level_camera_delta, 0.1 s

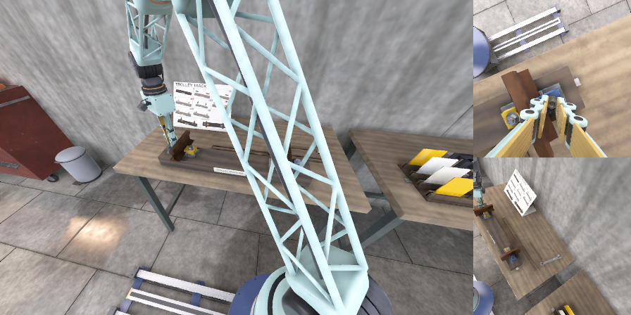R -328 464 652, 0 100 0, -74 0 68, 18. Base. Head -20 42. Camera 597, 0 66 75, 100 0 0

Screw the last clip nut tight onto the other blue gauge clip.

R500500500500541500490 B500500500
